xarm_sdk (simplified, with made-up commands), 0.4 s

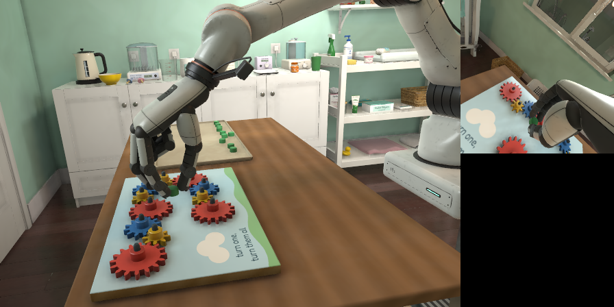R 809 179 98, -1 -1 -100, 99 17 -2, 14, tips 21 47 176, 34 82 178, 9 83 177, -15 61 79, -31 59 72. Base. Camera 797 786 348, -15 -94 -31, -98 18 -5
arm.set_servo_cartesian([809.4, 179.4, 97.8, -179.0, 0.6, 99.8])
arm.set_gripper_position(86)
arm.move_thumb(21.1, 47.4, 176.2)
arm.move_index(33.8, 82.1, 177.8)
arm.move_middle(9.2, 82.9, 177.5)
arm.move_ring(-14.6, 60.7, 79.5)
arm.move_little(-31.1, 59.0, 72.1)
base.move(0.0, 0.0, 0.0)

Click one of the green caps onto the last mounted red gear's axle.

arm.set_servo_cartesian([854.8, 267.2, 96.2, -179.7, 0.0, 104.3])
arm.set_gripper_position(2)
arm.move_thumb(21.8, 56.3, 173.8)
arm.move_index(32.9, 77.6, 176.3)
arm.move_middle(9.0, 79.6, 176.2)
arm.move_ring(-14.5, 60.4, 79.5)
arm.move_little(-30.4, 58.9, 72.0)
base.move(0.0, 0.1, 0.0)
